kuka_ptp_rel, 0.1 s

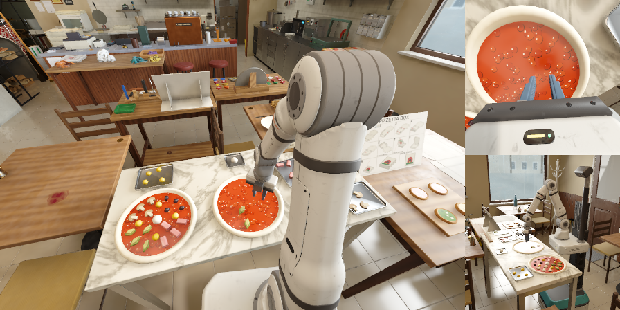R joints 1 17 133 0 30 30, 431 -6 914, 0 0 -100, -52 -86 -1, 28. Torso joints 497. Base. Camera 6 143 1535, 74 -7 -67, -9 -100 0

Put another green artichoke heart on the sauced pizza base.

PTP_REL {A1 3.25, A2 1.14, A3 -2.68, A4 0.41, A5 1.50, A6 -5.18}
